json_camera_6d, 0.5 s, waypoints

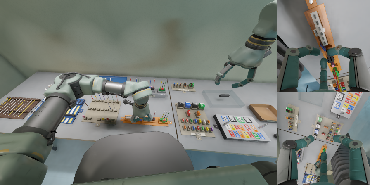R 390 -54 430, 1 67 74, -28 71 -64, 58, tips 0 -37 146, 32 19 147, -32 18 147. L 13 150 563, 2 66 76, -10 -75 65, 22, tips 0 20 132, 17 -9 133, -16 -9 132. Base. Camera 574, 0 -67 -74
{"right": {"position": [0.390, -0.054, 0.430], "rotation": [0.960, 0.204, -0.191, -0.279, 0.714, -0.642], "gripper": 0.058, "thumb": [0.000, -0.037, 0.146], "index": [0.032, 0.019, 0.147], "middle": [-0.032, 0.018, 0.147]}, "left": {"position": [0.013, 0.150, 0.563], "rotation": [-0.994, 0.092, -0.053, -0.104, -0.750, 0.654], "gripper": 0.022, "thumb": [0.000, 0.020, 0.132], "index": [0.017, -0.009, 0.133], "middle": [-0.016, -0.009, 0.132]}, "base": [0.000, 0.000, 0.000]}

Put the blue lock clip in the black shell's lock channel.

{"right": {"position": [0.389, -0.054, 0.430], "rotation": [0.960, 0.204, -0.191, -0.279, 0.714, -0.642], "gripper": 0.058, "thumb": [0.000, -0.037, 0.146], "index": [0.032, 0.019, 0.147], "middle": [-0.031, 0.018, 0.146]}, "left": {"position": [0.014, 0.174, 0.587], "rotation": [-0.993, 0.077, -0.087, -0.115, -0.748, 0.654], "gripper": 0.022, "thumb": [0.000, 0.019, 0.132], "index": [0.017, -0.009, 0.133], "middle": [-0.016, -0.010, 0.132]}, "base": [0.000, 0.000, 0.000]}
